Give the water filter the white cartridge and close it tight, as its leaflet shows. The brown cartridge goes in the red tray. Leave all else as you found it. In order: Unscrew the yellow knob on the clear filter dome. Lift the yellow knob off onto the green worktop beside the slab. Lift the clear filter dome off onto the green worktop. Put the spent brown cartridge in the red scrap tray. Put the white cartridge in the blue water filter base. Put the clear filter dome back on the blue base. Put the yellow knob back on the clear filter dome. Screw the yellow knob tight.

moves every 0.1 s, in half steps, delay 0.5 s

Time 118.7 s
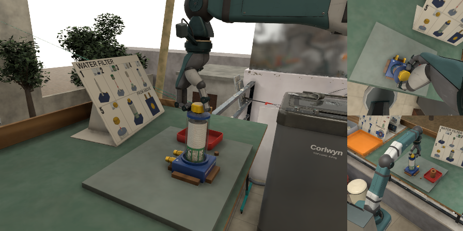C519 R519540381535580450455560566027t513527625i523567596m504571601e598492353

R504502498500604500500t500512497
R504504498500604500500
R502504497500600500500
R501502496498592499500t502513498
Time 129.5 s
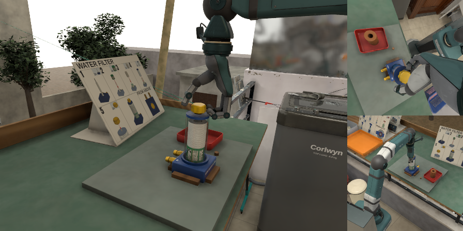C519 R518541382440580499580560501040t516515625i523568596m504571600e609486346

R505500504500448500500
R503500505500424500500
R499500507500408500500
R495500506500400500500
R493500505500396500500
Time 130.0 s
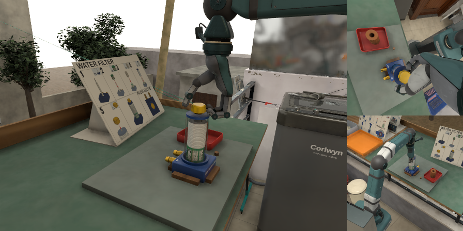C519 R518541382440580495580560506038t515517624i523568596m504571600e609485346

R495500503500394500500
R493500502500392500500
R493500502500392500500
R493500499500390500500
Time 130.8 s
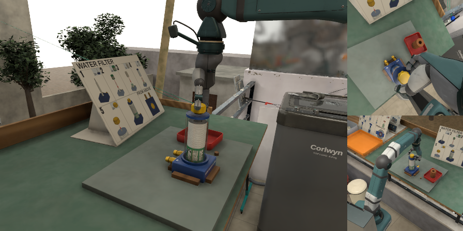C519 R519541381494580440509560579038t515517624i523568596m505571600e604489351

R498500493500384500500
R498500493500382500500
R501500493500382500500
R503500493500384500500
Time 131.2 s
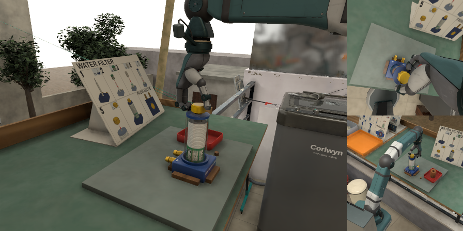C519 R519541382541580455446560559038t515517624i523568596m505571600e597493354

R505500494500384500500
R505500494500384500500
R507500495500384500500
R508500496500386500500
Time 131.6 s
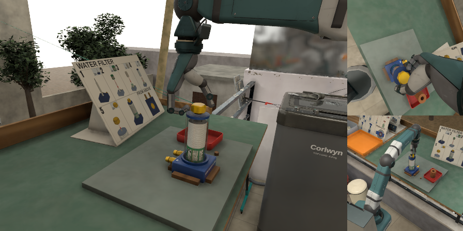C519 R519541382560580503420560496038t515517624i523568596m505571600e593496353

R508498499500386500500
R507498501500388500500
R506500502500390500500
R506500502501398498500
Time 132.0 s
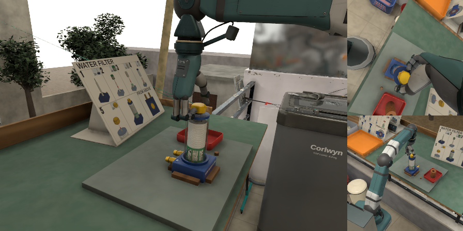C519 R519541382536580548452560436038t515517624i523568596m505571600e594494350

R505500504500408500500
R501500506500432500500
R498500506498458499500
R498500503498480499500
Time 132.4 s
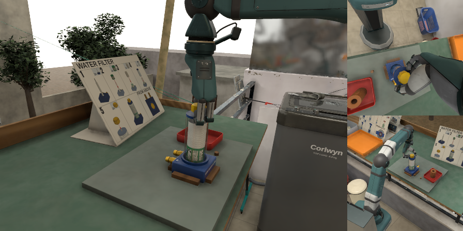C519 R519541382487580559516560422038t515517624i523568596m505571600e601489346

R499500502500494500500
hold
hold
Rt500509500
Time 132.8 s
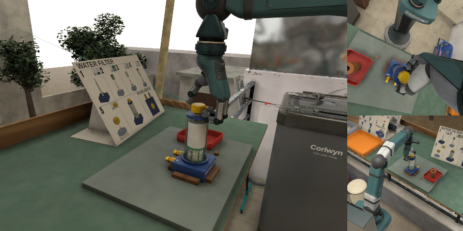C519 R518541383456580542557561445038t515517624i523568596m505571600e606487345

Rt498508500
Rt499512499
Rt500512499
Rt502512498
Rt502513498
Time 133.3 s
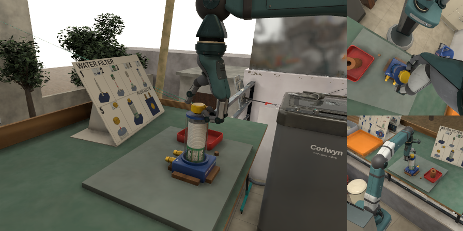C519 R518541383454580539560560448038t515517624i523568596m505571600e606487346

Rt501513498
Rt501513497
Rt501513497m500499500
hold
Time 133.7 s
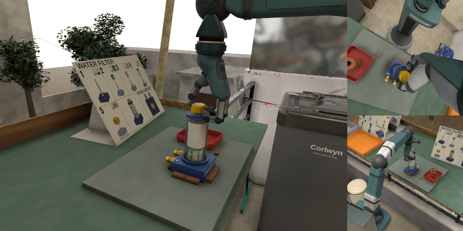C519 R518541383454580539560560448028t513526624i523568596m505571600e606487346

hold
R500502500500514500500
R500502500500534500500
R498502499500562500500
R498502499498588499500
R496502499498602499500
R496504499500608500500t504512497
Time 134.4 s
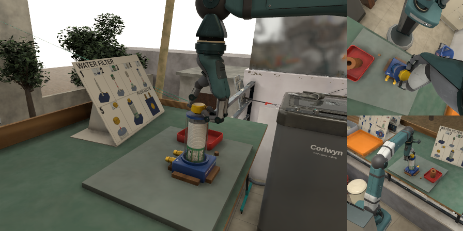C519 R518540383455580540559561447026t513530625i523569596m504572601e606487346

R497504500500610500500
R497502500500612500500t504512497
R496502502500614500500
R498502503500614500500
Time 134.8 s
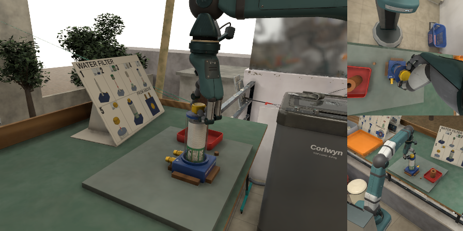C519 R518540384480580557526560424026t513530625i523570596m504573600e603488346

R499504502500616500500t502511497
R499504502500616500500
R499502504500616500500
R499502504500616500500t501511497
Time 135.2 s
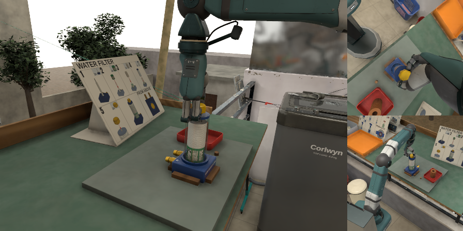C519 R520540383528580553462560430026t515530625i523570596m504573600e597492349

R500504503500616500500
R500504503500616500500t500511497
R502502504500614500500
R503502502500614500500
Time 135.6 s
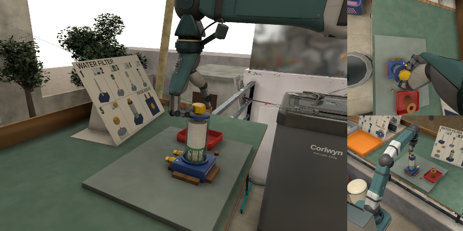C519 R520540382559580513422560482026t515530625i523570596m504572600e593495352

R503502502500614500500
R503504502500612500500
R503504502500610500500
R503502500500608500500
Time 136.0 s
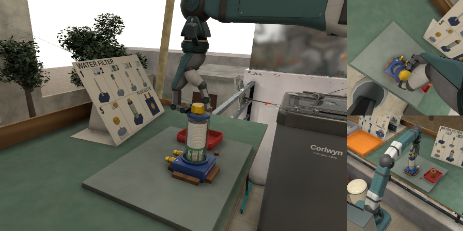C519 R520541381549580464436560547026t514530625i523570596m504572600e596494353

R503502500500608500500
R503502500500606500500t502511497
R503502500500604500500t503511497
R503504500498604499500
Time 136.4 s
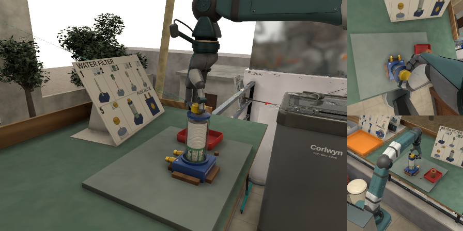C519 R519541380512580441484560578026t514530625i523570596m504572600e601490352

R501502498498600499500
R501502498500592500500
R501502498500570500500t502511497
R500502500500546500500
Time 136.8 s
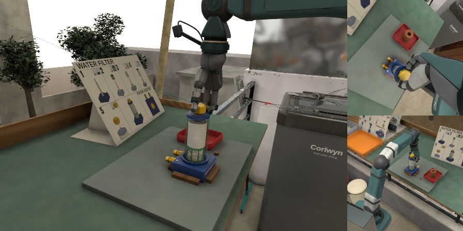C519 R518541381461580454551560561026t514530625i523569596m504572600e607487349

R500502500500522500500
Rt501511497
hold
hold
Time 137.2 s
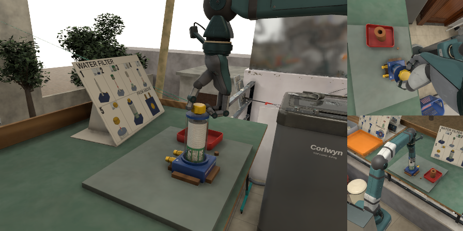C519 R517541382441580487578560518026t515530625i523569596m504572600e609486346

Rt501490500
Rt503489500
Rt505487501
R499502502500500500500t501489500i500501500m500501500
Rt498496500
Rt497501499
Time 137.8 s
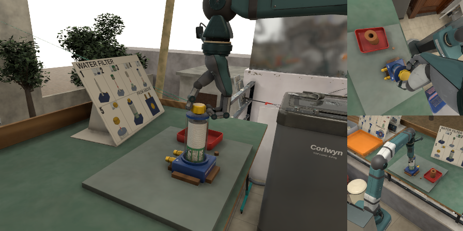C519 R517541382440580500580560501026t514530625i523569596m504572600e609486346

hold
hold
hold
R503500500500490500500
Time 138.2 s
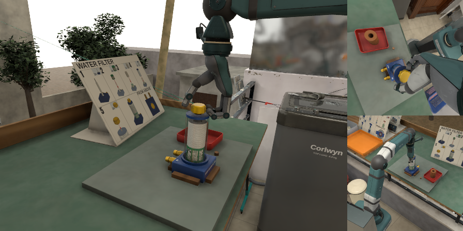C519 R517541382440580499580560501037t518518625i523569596m504571600e609486346

R504500501500474500500
R503498502500452500500
R502498504500432500500
R499500504500416500500t500501500
R498500506500406500500
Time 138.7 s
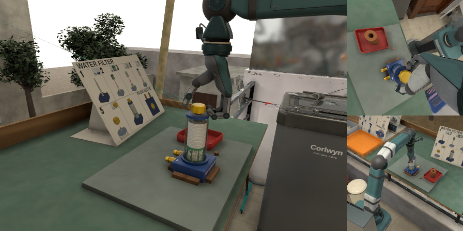C519 R517541382440580499580560501038t515518624i523570596m504572600e609486346

R496500505500402500500
R496500502500400500500
R494500501500400500500
R494500501500398500500
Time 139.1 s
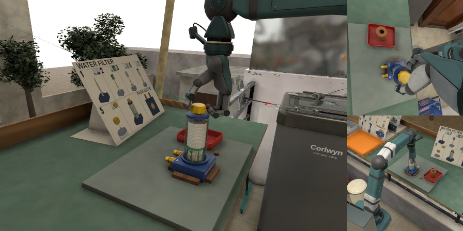C519 R518541382444580479575560528038t515518624i523570596m504572600e609486347

R494500501500396500500
R494500501500396500500
R496500499500394500500
R495500496500392500500
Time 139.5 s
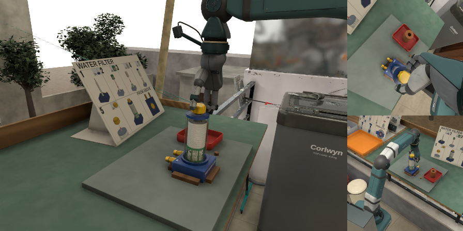C519 R518541381472580447538560570037t515518624i523570596m504572600e606487350

R497500495500392503500
R497500495502392501500
R499500494500390500500
R499500494500390500500
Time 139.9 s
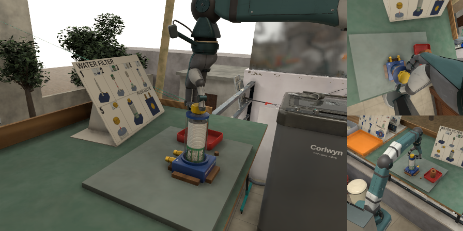C519 R519541381517580442478561576037t515519624i523570596m504572600e600491353

R499500494500390500500
R502500494500390500500
R504502495500390500500
R504500495500390500500
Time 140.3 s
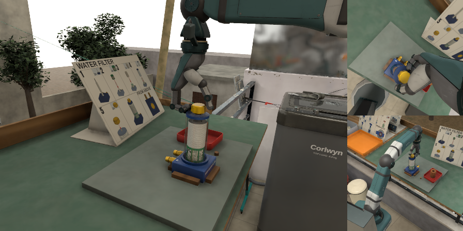C519 R519541381550580467433560544037t515519624i523570596m504572600e595494353

R505498497500390500500
R505500497500392500500
R506500499500394500500
R506500499501394498500
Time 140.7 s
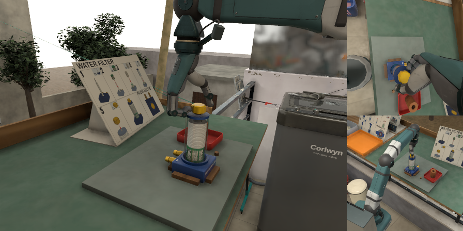C519 R519541382556580521425560472037t515519624i523570596m504572600e593495351

R504498501501402498500
R504498501500414500500
R502500504500438500500
R499500507500462500500
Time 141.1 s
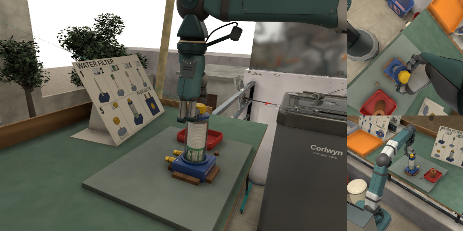C519 R519541383528580553462560430037t515519624i523570596m504572600e597492348

R498500506498482499500
hold
R500500500500500500500
hold
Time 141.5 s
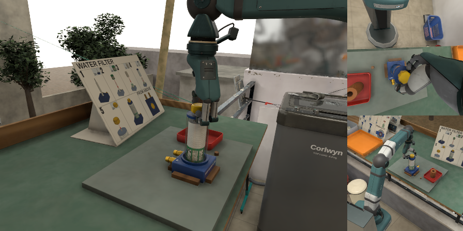C519 R518541383479580557526561425037t515519624i523570596m504572600e603488346

Rt500509500
Rt500519500
Rt501524497
Rt502525495
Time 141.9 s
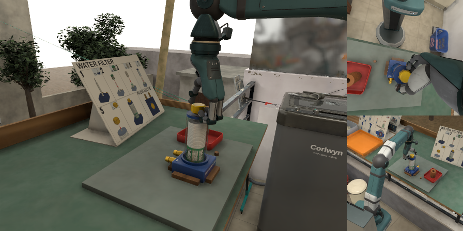C519 R518541383470580552540560431037t515519624i523570596m504572600e603488346

R500502500t503531489
Rt502532488
Rt501532487i500498500m500498500
Rt501532487
Rt500531487
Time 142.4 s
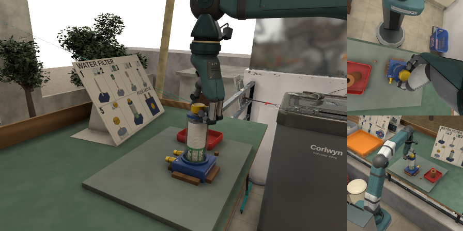C519 R518541383470580552540560431026t515530625i523570596m504573600e604488346

hold
hold
R500506500498514499500
R500506500498530499500
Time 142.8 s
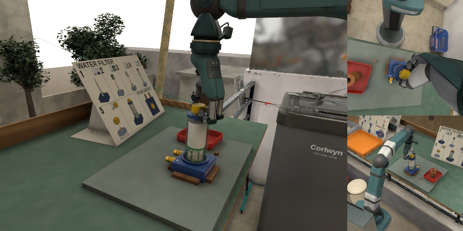C519 R518540384470580552539561431024t516534625i523572596m504575600e604488346

R497506500500554500500
R497504500500576500500
R497506500500588500500
R497506500500592500500
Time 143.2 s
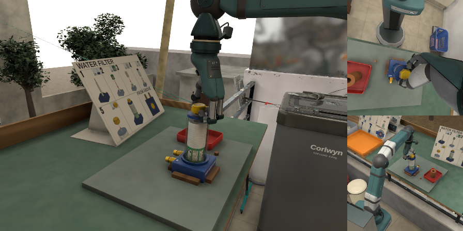C519 R518540384470580552539561431024t514534625i523572596m504575600e604488346

R497506500500592500500
R497506500500594500500
R497506500500594500500t508529488
R498506503498594499500t510529488
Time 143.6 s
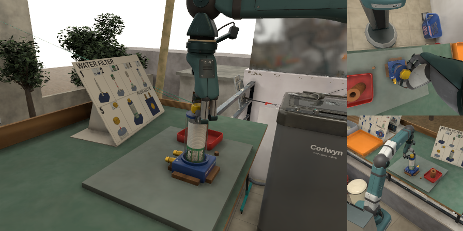C519 R519540384486580559517560422024t512535625i523572596m504576599e601490347

R498506503498596499500t511529488
R499506502500596500500t508528488
R500506500500596500500t504528488
R500506500500596500500t500528488
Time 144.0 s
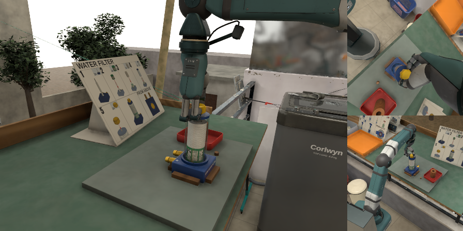C519 R520540384531580552459560432024t512535624i523573596m504576599e597492349

R500506500500596500500
R500506500500594500500
R499506502498594499500t503528488
R499506502498594499500t502528488
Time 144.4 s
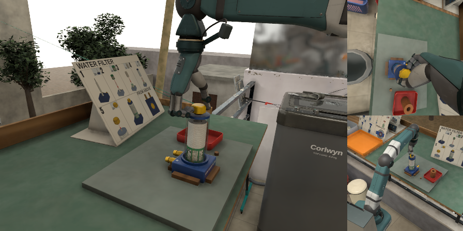C519 R521540383557580519424560474024t519535625i523573596m504575600e594494352

R499506502500596500500
R500506503500594500500t501528488
R500506503498592499500
R500506503498592499500t501529488
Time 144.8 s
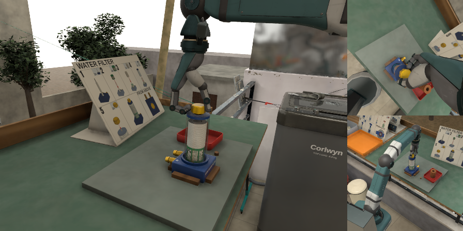C519 R521540381556580478426560530024t517535625i523573596m504576599e596493353

R502506501498592499500
R502506501498592499500
R502506501498590499500
R503508500498590499500
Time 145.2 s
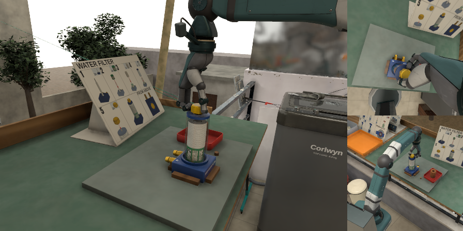C519 R520540380528580447462560570024t516535625i523573596m504576599e600491352

R501508498498588499500
R503506500498582499500
R503508500498564499500
R500508500500544500500t513528489
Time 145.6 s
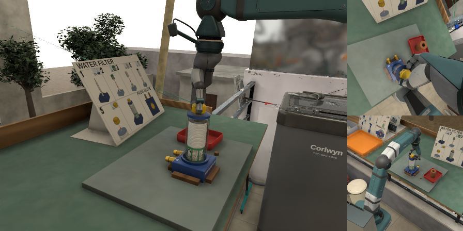C519 R518540380494580440507560580024t513535625i524573596m504576599e604488350

R499506502500524500500t517527489
Rt519527490
hold
Rt517527489
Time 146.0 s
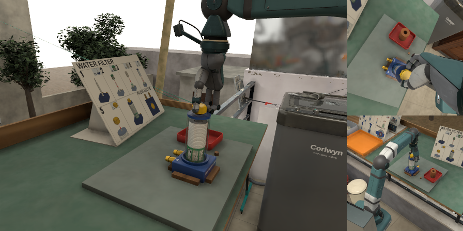C519 R517540381457580458557560556023t508536624i524572596m505575599e607487348

Rt515507498i500499500m500500499
Rt513477501i500499500m500501500
Rt512468501
Rt510467499
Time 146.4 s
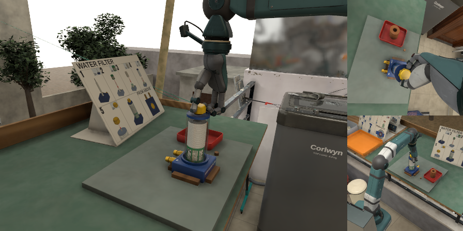C519 R517540380449580467567560544023t509536624i524572596m504574599e608486347

Rt496473496m500500501
Rt491487497
Rt489497499
hold
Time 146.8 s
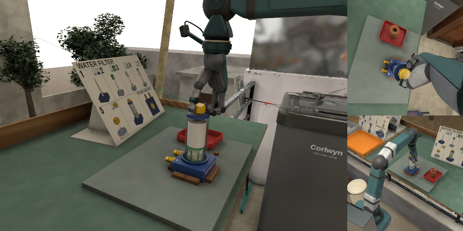C519 R517540380449580467567560544027t517531625i524572595m504574599e608486347

Rt497503501
hold
hold
R502494501
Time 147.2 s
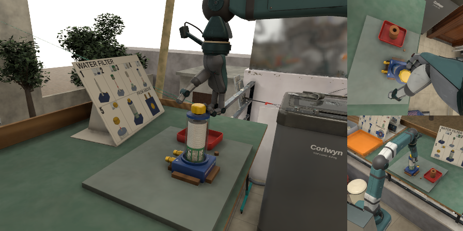C519 R517541381449580468567560543062t520496624i524572596m504574599e608486348

R504480501
R504454501
R506432499502496501500t501501500
R517430495502478504500
